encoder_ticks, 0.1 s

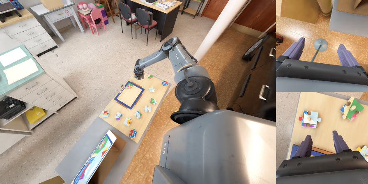R joints 51 76 -98 79 -40 -25 -8, 345 -668 84, 8 -41 -91, -98 -19 0, 58. L joints -27 -8 25 138 38 -97 102, 245 423 212, 23 12 -96, -25 -95 -18, 94. Torso joints 647. Base. Head -73 61. Camera 179 -62 902, 14 -46 -88, -96 -29 0
2631,2911,938,2944,1589,1762,1952,58,1745,1962,2337,3620,2480,944,3205,94,647,0,0,2048,1217,2747

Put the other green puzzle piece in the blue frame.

2638,2929,899,2911,1595,1796,2019,58,1745,1961,2337,3618,2480,946,3204,94,648,0,0,2048,1217,2747
